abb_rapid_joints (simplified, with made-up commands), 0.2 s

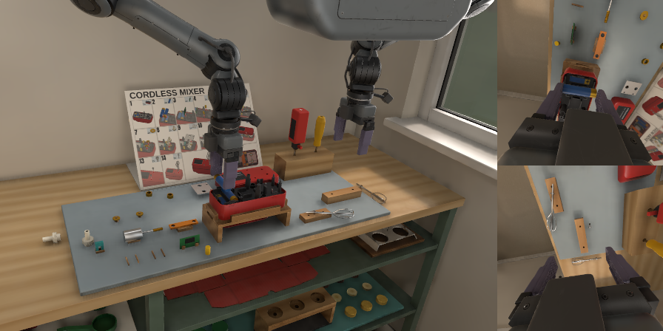R joints 64 59 -110 126 -61 -35 58, 254 -257 201, 0 0 -100, 100 5 0, 94. L joints 70 28 -125 120 -58 -37 -90, 227 140 167, 0 0 -100, 100 6 0, 64. Torso joints 779. Base. Camera -599 491 642, 80 -41 -44, -42 -91 7
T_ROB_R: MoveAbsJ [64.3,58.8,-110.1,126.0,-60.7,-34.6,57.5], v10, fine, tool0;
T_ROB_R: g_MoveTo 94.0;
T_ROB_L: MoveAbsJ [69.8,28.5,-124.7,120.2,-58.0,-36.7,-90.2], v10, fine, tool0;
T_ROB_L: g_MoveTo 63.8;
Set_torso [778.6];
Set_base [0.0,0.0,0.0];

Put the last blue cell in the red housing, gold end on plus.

T_ROB_L: MoveAbsJ [69.0,28.4,-125.1,118.9,-56.7,-37.0,-91.8], v50, fine, tool0;
T_ROB_L: g_MoveTo 55.5;
Set_base [-0.1,0.1,0.0];
